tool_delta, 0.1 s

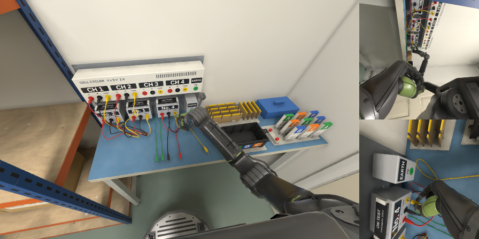R -13 539 489, -75 39 53, 56 81 19, 0, tips 16 36 124, 16 57 125, 6 45 63, -11 43 56, -22 42 51. L -217 564 -60, 75 -66 5, -7 -15 -99, 10, tips 15 -34 125, 21 -59 126, 4 -59 126, -13 -60 122, -28 -62 109. Base. Head -9 49. Camera 611, 0 75 66, 100 0 0

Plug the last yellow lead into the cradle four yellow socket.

R504501503500500500500t500509497i501491497r500500500l501499501 L500500500500500500499t500500500m500500500r500500500l500500500 B500500500
